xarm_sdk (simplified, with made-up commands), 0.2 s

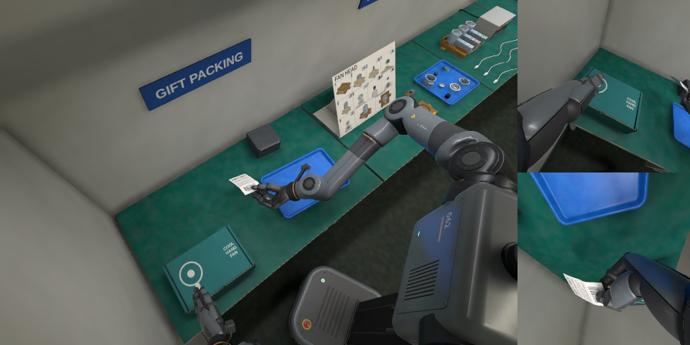R 576 -122 951, 98 18 -3, -8 28 -96, 0, tips 17 37 123, 24 50 124, 6 50 124, -14 42 57. L 476 235 981, -12 -74 -66, -93 -16 34, 28, tips 58 -103 74, 33 -143 97, 6 -153 102, -22 -144 97. Base. Camera 383 272 1838, 21 -45 -87, -89 -46 2
right.set_servo_cartesian([576.4, -122.3, 950.8, -92.1, 16.7, -80.2])
right.set_gripper_position(0)
right.move_thumb(17.1, 37.3, 122.7)
right.move_index(23.8, 50.1, 124.1)
right.move_middle(5.6, 50.0, 123.9)
right.move_ring(-13.5, 42.4, 56.6)
left.set_servo_cartesian([475.9, 234.9, 981.1, 152.8, -41.9, -61.5])
left.set_gripper_position(246)
left.move_thumb(58.1, -103.4, 73.7)
left.move_index(33.3, -142.8, 96.5)
left.move_middle(5.6, -152.7, 101.7)
left.move_ring(-21.9, -144.3, 96.9)
base.move(0.0, 0.0, 0.0)

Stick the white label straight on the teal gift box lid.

right.set_servo_cartesian([569.7, -70.4, 956.3, -93.7, 16.9, -79.7])
right.set_gripper_position(4)
right.move_thumb(18.0, 45.8, 120.0)
right.move_index(23.8, 45.5, 122.3)
right.move_middle(5.6, 47.1, 122.6)
right.move_ring(-13.3, 41.6, 57.1)
left.set_servo_cartesian([492.9, 230.8, 975.5, 153.3, -39.0, -68.9])
left.set_gripper_position(250)
left.move_thumb(58.0, -104.0, 74.0)
left.move_index(33.3, -142.4, 95.8)
left.move_middle(5.6, -152.0, 102.1)
left.move_ring(-21.7, -143.7, 97.5)
